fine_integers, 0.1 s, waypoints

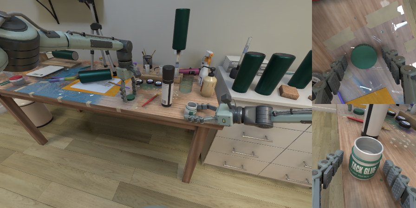R 569 -182 712, 54 77 -34, 82 -58 0, 78. L 717 108 713, 1 1 -100, -84 54 0, 67. Camera 155 -4 1068, 80 -4 -60, -5 -100 0
56871,-18161,71182,-19624,-10159,-13793,7799,71750,10838,71276,-15046,27434,103,6658

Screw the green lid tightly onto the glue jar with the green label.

56822,-18227,71193,-19568,-10214,-13777,3799,71739,10834,71301,-15044,27434,104,3818
